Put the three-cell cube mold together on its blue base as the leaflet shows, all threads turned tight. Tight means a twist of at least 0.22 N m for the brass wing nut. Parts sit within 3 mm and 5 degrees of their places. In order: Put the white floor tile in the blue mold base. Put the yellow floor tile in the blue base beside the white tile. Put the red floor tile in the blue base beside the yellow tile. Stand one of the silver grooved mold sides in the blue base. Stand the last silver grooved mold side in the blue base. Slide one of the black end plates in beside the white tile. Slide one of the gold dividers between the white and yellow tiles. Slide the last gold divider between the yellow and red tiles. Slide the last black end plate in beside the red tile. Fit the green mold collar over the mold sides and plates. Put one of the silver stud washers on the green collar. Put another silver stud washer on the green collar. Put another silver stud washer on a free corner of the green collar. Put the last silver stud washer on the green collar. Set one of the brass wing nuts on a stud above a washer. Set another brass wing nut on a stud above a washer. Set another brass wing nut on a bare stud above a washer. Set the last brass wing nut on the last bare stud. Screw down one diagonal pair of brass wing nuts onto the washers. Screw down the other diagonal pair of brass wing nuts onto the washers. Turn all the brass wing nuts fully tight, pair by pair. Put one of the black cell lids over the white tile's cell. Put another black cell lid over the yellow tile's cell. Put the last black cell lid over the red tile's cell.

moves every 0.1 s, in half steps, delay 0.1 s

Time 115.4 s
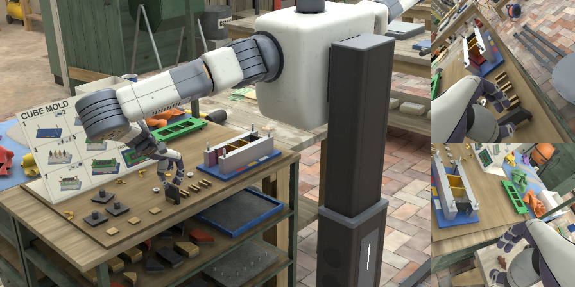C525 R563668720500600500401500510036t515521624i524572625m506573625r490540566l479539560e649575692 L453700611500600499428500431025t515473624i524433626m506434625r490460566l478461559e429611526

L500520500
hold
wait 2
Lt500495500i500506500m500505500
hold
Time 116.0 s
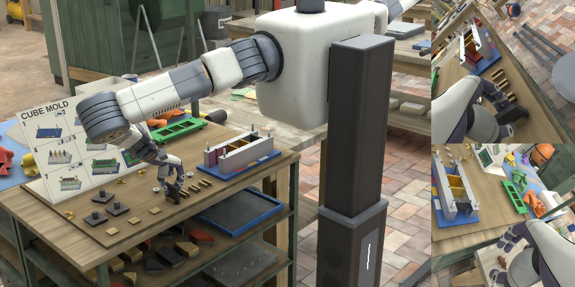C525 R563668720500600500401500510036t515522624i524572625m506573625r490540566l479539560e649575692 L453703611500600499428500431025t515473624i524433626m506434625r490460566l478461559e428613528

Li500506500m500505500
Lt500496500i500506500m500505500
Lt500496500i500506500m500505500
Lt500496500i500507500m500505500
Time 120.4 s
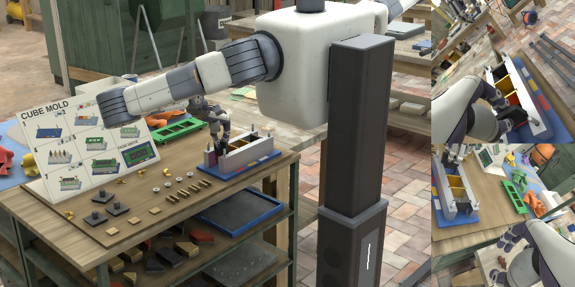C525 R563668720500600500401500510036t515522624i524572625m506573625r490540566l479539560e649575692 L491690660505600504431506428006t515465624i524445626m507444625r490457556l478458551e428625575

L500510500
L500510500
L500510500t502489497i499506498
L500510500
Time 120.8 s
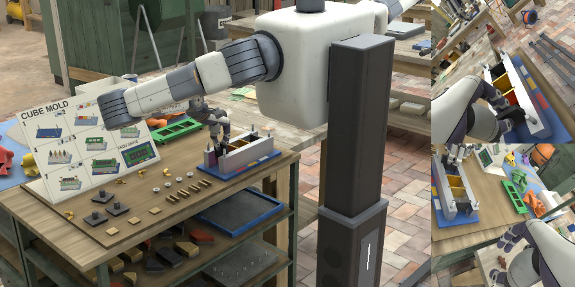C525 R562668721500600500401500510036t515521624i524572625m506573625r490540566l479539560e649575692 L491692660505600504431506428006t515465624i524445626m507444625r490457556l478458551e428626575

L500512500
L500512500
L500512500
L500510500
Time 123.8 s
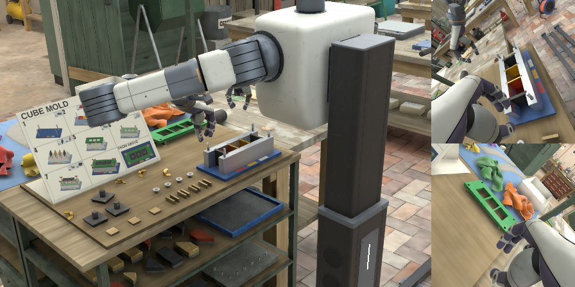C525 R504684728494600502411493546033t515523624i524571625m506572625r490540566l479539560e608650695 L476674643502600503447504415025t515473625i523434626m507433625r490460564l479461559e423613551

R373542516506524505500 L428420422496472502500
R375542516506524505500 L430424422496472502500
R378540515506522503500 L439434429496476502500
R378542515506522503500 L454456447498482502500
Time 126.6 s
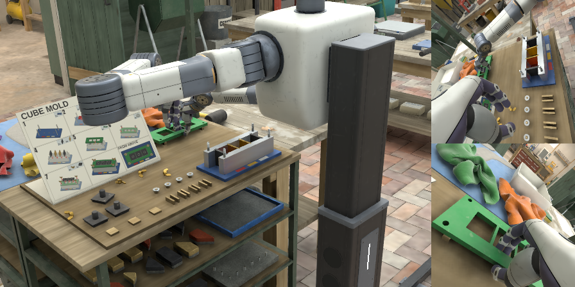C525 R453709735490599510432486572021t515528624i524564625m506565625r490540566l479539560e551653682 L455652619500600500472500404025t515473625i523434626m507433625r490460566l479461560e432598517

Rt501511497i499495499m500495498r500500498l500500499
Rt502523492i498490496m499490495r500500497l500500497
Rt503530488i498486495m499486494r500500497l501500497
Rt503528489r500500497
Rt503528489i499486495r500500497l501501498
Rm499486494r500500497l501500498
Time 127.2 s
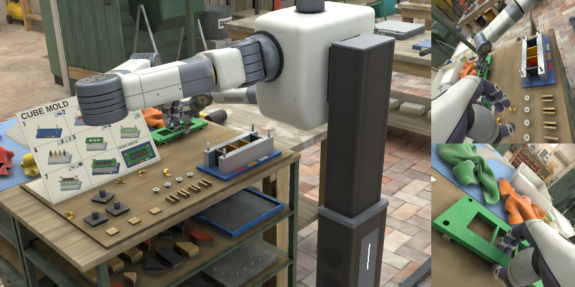C525 R453710735491599510432486572017t515531623i523563625m506563625r490540563l479539557e551653682 L455652619500600500472500404025t515473625i523434626m507433625r490460566l479461560e432598517

Rr500500497l500500498
R500490500r500500497l500500498
R500476500
R505454494r500501498l500501498
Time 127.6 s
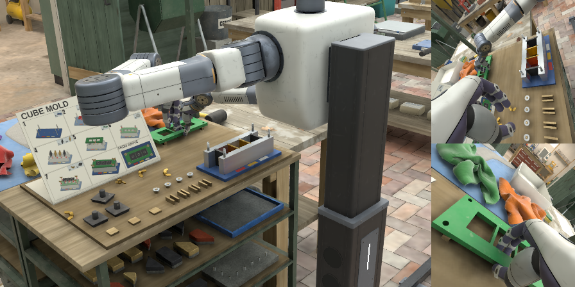C525 R453709735491599510432487572017t515531624i524563625m506563625r490540559l479540554e551653682 L455652619500600500472500404025t515473625i523434626m507433625r490460566l479461560e432598517

R514432481e534508516
R532428461
R553440439502500502500t504527489m500485493r499501499l500501499
R567458425502500502500
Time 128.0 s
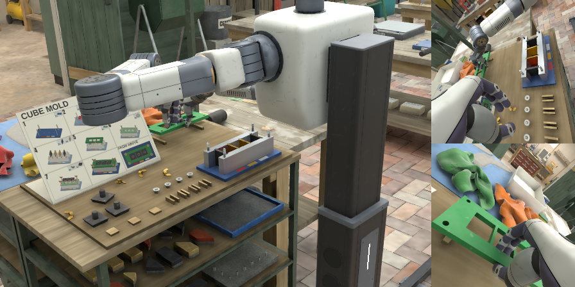C525 R456699732491599510432486572017t514531623i524563625m506564625r491541558l479541552e557655684 L455653620500600500472500404025t515473625i523434626m507433625r490460566l479461560e432598517

R571468419
R572474417502500502500r500501499
R574476416502500502500
R574474418502500502500e575526476
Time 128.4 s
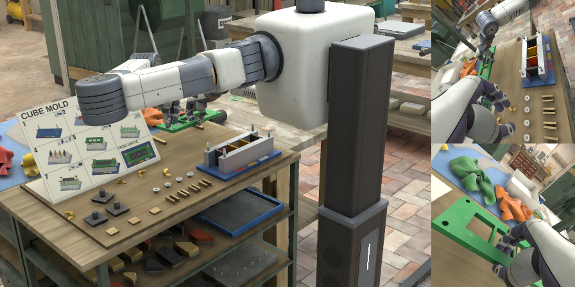C525 R469692717490599511432485572017t515531623i524563625m507564625r490542557l478542551e572664680 L455652620500600500472500404025t515473625i523434626m507433625r490460566l479461560e432598516

R574474418502500502500e571522478
R572474417e569520475
R572476415502500502500e566518471
R572476417
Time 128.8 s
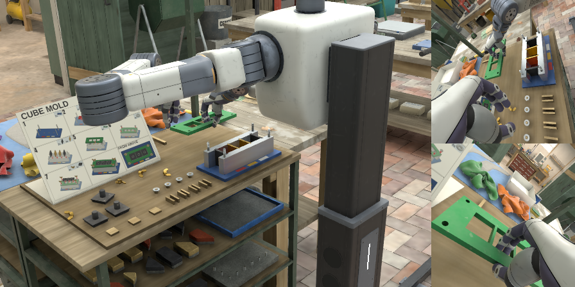C525 R484688700488599512432483571017t515531623i524563625m507564625r490542556l478542551e586669675 L455653620500600500472500404025t515473625i523434626m507433625r490460566l479461560e432598517

R574476418502500502500
R574476416
R574476418504500502500
R569476421e556506468
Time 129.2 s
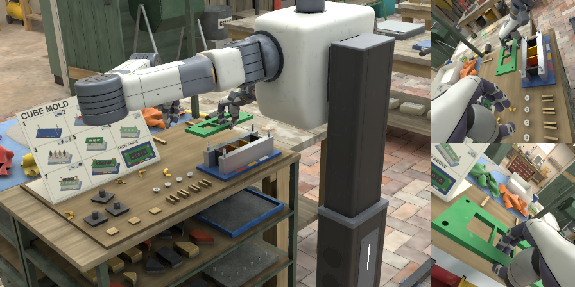C525 R498683684487598513432482571017t515531623i524563625m507564625r490542556l478542551e599671668 L455653620500600500472500404025t515473625i523434626m507433625r490460566l479461560e432598517

R564480427e551502471
R551492441e543500475
R530512463e536500480
R512520485502500500500e523498489
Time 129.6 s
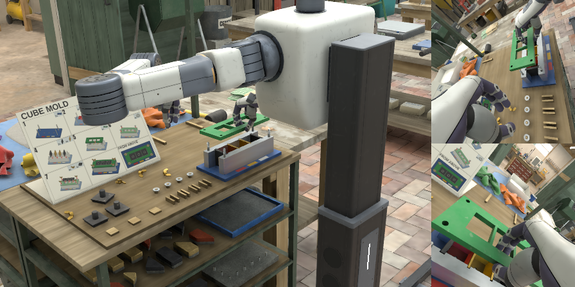C525 R511680669486598514432480571017t515531623i524563625m507564625r490542556l478542551e609672662 L455652619500600500472500404025t515473625i523434626m507433625r490460566l479461560e432598517

Re513500495
hold
R500498500t505527490i497485495m498484492r500501499
hold
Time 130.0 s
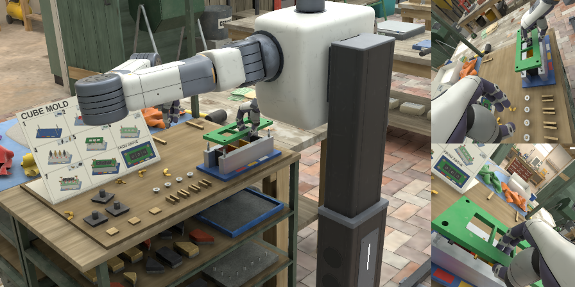C525 R513683668486598514432480571017t515531623i524563625m507564625r490542556l478542551e612671661 L455653620500600500472500404025t515473625i523434626m507433625r490460566l479461560e432598517

R500498498502500502500
R500498498504502502500
R500500498506506501500
R500504498t501526489i498483494m501486493
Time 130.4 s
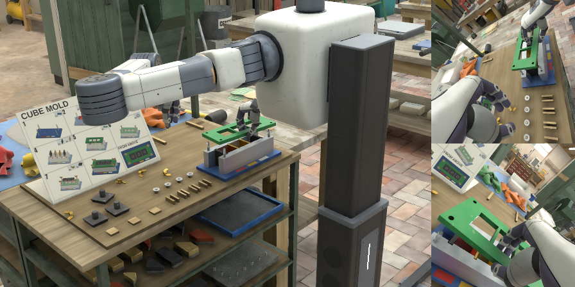C525 R513683668486598515433479571017t518531624i523565626m505563625r490543556l478542551e612672660 L455652620500600500472500404025t515473625i523434626m507433625r490460566l479461560e432598517

R500506498
R500508500502500500500
R500508500
R500508500
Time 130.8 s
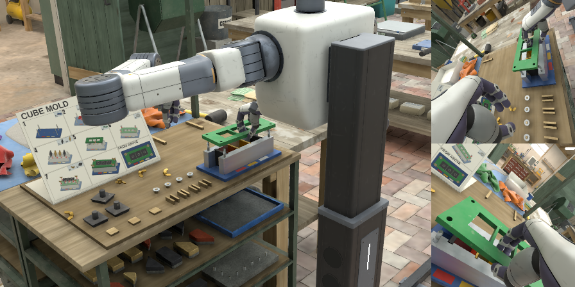C525 R512685668487598517434478572017t517531624i523564626m507563625r490543556l478542551e612672659 L455652619500600500472500404025t515473625i523434626m507433625r490460566l479461560e432598517

R500508498t500526490
R500508500
R500508500
R502508500
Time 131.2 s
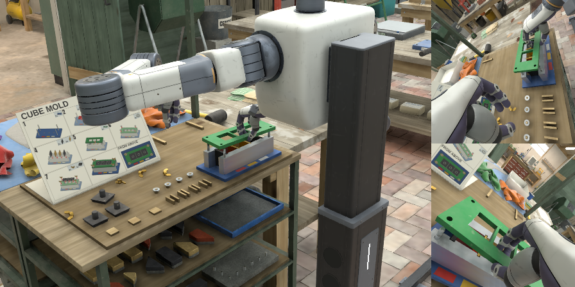C525 R512687668487598517434478572017t517531624i523564626m507563625r490543556l478542551e613672658 L455652620500600500472500404025t515473625i523434626m507433625r490460566l479461560e432598517

R502512500
R502516500
R500520500
R502524498
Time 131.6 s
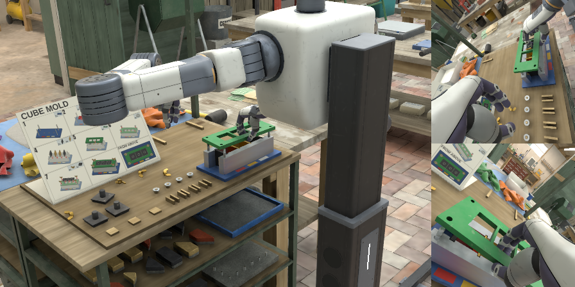C525 R512687668486597518434477572017t517532623i523564626m507564625r490543556l478542551e613672658 L455652619500600500472500404025t515473625i523434626m507433625r490460566l479461560e432598517

R500498500t499525490
R502496500500500498500t502527489i498484494m499486494
hold
hold
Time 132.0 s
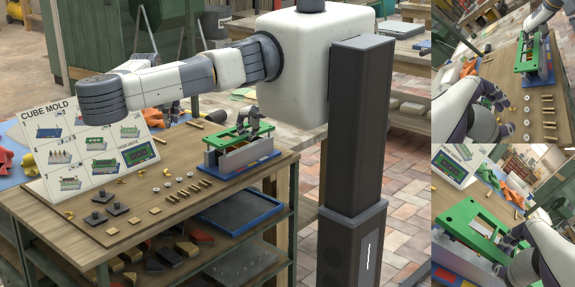C525 R512687668487597518434478572017t516532623i523565626m507564625r490543556l478542551e613672658 L455653619500600500472500404025t515473625i523434626m507433625r490460566l479461560e432598517

hold
hold
R500490498500500500500
R500482500
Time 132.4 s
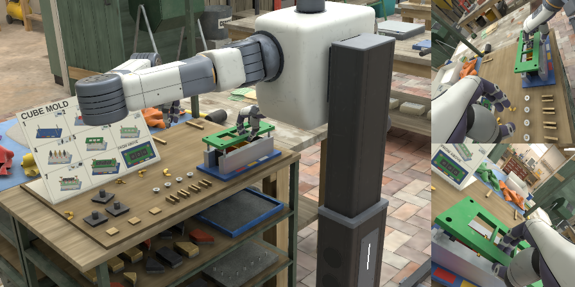C525 R512687668487597518434478572017t516532623i523565625m507564625r490543556l478542551e613672658 L455652619500600500472500404025t515473625i523434626m507433625r490460566l479461560e432598517

R500474500
R500474500
hold
hold
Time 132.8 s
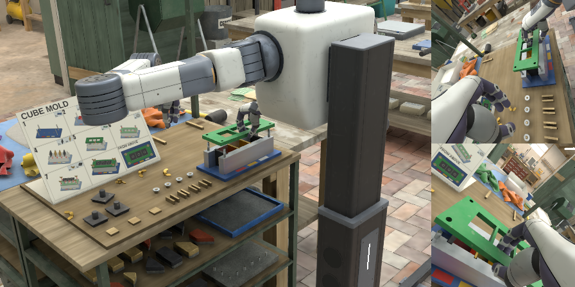C525 R513684668487598518434478572017t516532623i523565625m507564625r490543556l478542551e611672658 L455652620500600500472500404025t515473625i523434626m507433625r490460566l479461560e432598517

hold
R500492498502496502500
R502492498504492502500
R502498498504490502500
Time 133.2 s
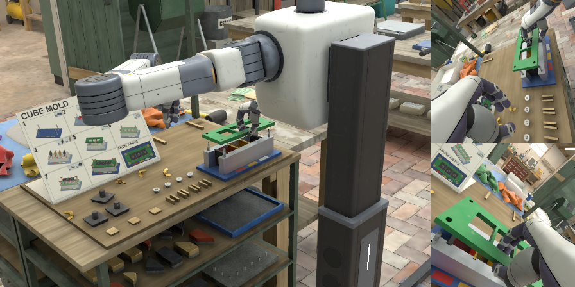C525 R512683668487598518434478572017t516532623i523565625m507564625r490543556l478542551e611672658 L455652620500600500472500404025t515473625i523434626m507433625r490460566l479461560e432598517

R502506500504492500500
R502506500
hold
R500498498
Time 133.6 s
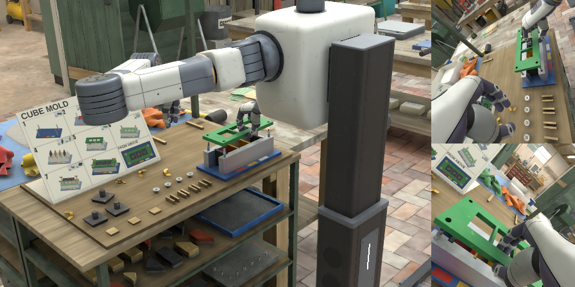C525 R513684668485597519430477567017t516532623i523565625m507564625r490543556l478542551e614671660 L455652620500600500472500404025t515473625i523434626m507433625r490460566l479461560e432598517

hold
hold
hold
R500498500
R500500498502502502500
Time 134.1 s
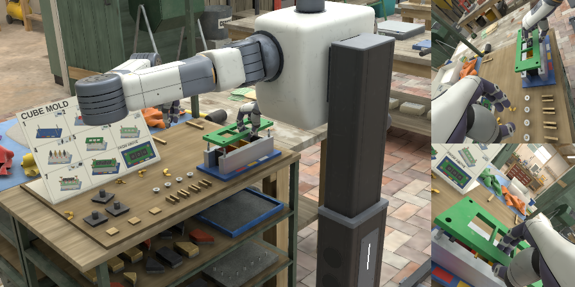C525 R513684668485597519430477568017t516532623i523565625m507564625r490543556l478542551e614671660 L455652620500600500472500404025t515473625i523434626m507433625r490460566l479461560e432598517

R500504498
R500508498
R500510500
R500510500
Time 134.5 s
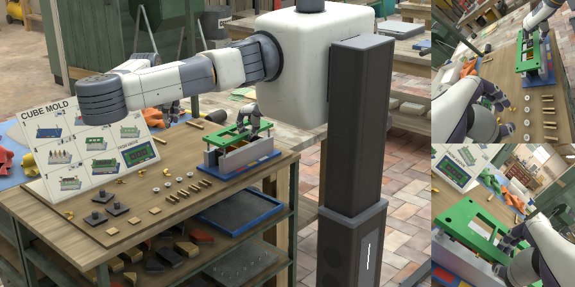C525 R513686667485597519431476568017t516532623i523565625m507564625r490543556l478542551e614671659 L455652619500600500472500404025t515473625i523434626m507433625r490460566l479461560e432598517

R500508500t503527489i499485495m499485493
R500508498
R502508498
R500512500
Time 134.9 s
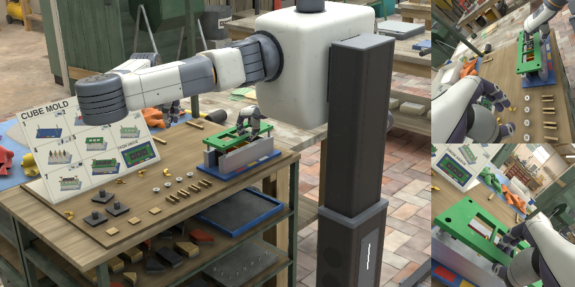C525 R513687667485597519431476568017t516532623i524564625m507564625r490543556l478542551e615671659 L455652619500600500472500404025t515473625i523434626m507433625r490460566l479461560e432598517

R498510500
R498508500
R500508498
R500510498e503496506
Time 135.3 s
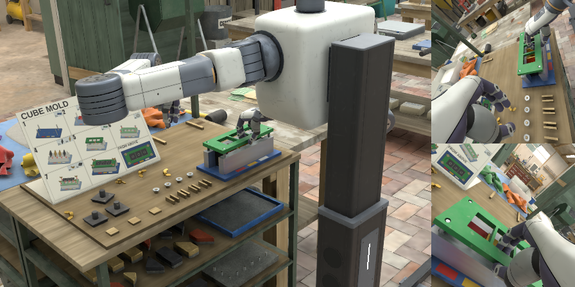C525 R513690668485597519431476568017t516532623i524565626m507564625r490543556l478542551e616671659 L455652620500600500472500404025t515473625i523434626m507433625r490460566l479461560e432598517

R500510500
R498508500
R500508498
R500508498
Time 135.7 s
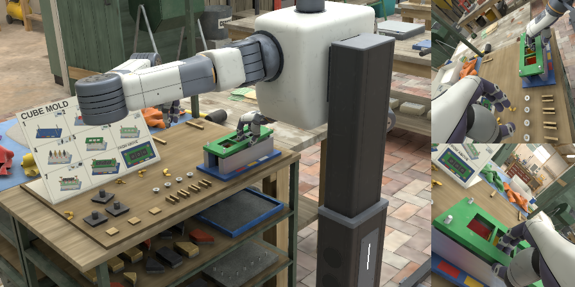C525 R513693668485597519431476568017t516532623i524564626m507564625r490543556l478542551e617670659 L455652620500600500472500404025t515473625i523434626m507433625r490460566l479461560e432598517

R500510498
R498506500
hold
hold
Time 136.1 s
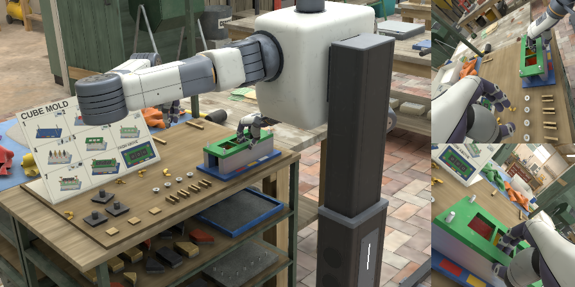C525 R513695668485597519431476568017t516532623i524565626m507564625r490543556l478542551e617670659 L455652620500600500472500404025t515473625i523434626m507433625r490460566l479461560e432598517

hold
Lt500504500i500494501m499504498
Rt504528489i497485495 Lt500516502i498481503m498516486
Lt499529501i495470501m499521469
Lt500533498i496469497m500517459
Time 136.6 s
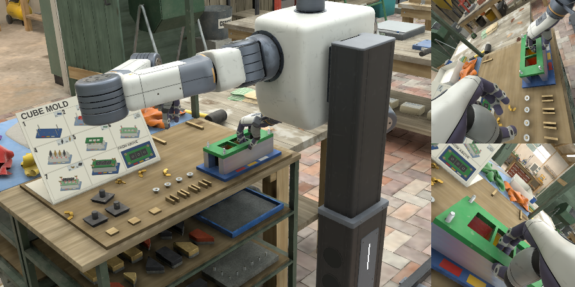C525 R513695668485597519431476568017t516532623i524565626m507564625r490543556l478542551e617670659 L455652620500600500472500404035t515483626i523420628m505445616r490460566l479461560e432598517

R500498500 Lt500524496i494480495m501507466
Lm501502484
Lm501501494
Lm500500497
